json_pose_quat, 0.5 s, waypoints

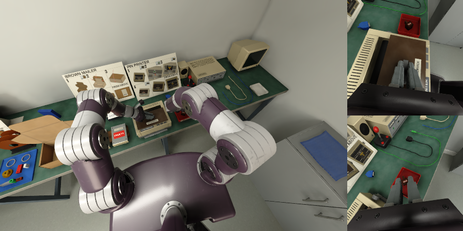R 485 -183 1058, 48 -47 -74, -69 -72 0, 17. L 485 48 986, 11 -68 -72, -98 -17 1, 13. Base. Camera 11 -14 1731, 51 -11 -85, -21 -98 0
{"right": {"position": [0.485, -0.183, 1.058], "rotation": [0.134, 0.866, -0.350, 0.332], "gripper": 0.017}, "left": {"position": [0.485, 0.048, 0.986], "rotation": [0.242, 0.712, -0.596, 0.281], "gripper": 0.013}, "base": [0.000, 0.000, 0.000]}

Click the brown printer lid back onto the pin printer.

{"right": {"position": [0.483, -0.183, 1.058]}, "left": {"position": [0.484, 0.047, 0.970], "rotation": [0.242, 0.712, -0.596, 0.282], "gripper": 0.000}}
